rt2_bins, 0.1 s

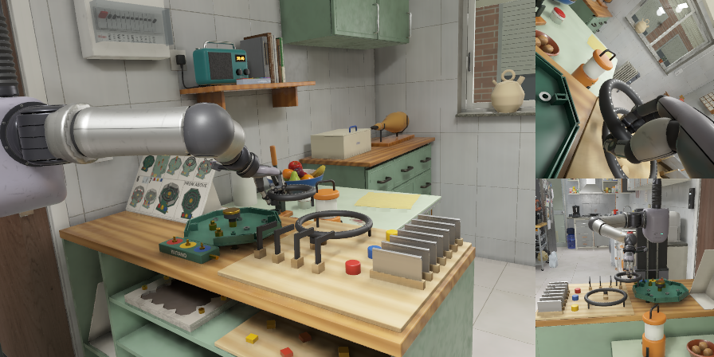R 558 -235 124, 23 -5 -97, 95 -22 23, 14, tips 15 27 106, 17 53 105, 3 53 105, -8 34 56. Base. Camera -231 -916 390, 74 65 -20, 65 -76 -8

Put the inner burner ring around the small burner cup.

0 123 143 128 128 130 120 255 128 128 128 128 128 128 128 128 128 128 128 128 128 128 128
